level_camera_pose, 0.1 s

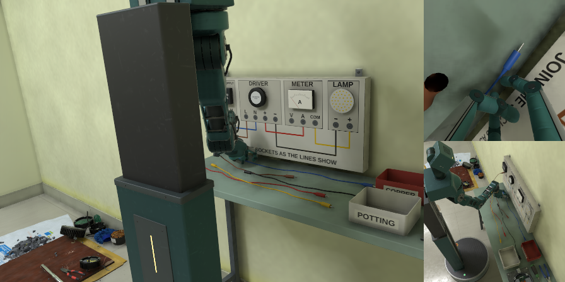R 115 509 1484, 50 69 52, 47 -72 51, 32, tips 0 29 106, 19 11 153, -19 11 152. Base. Camera 1357, -2 26 96, 100 9 0
R529627621550569552547428551032t500500500i500500500m500500500 B500500500

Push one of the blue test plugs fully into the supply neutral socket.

R526628618550569552547428551032i500501500
